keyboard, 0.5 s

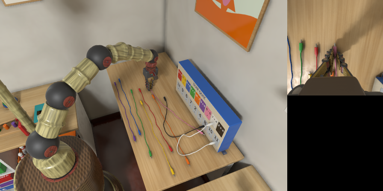R -12 969 1004, -7 100 6, 90 4 43, 11. Camera 989, -4 72 69, 100 6 0

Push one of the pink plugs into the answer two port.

> a6 r24 w15 x11
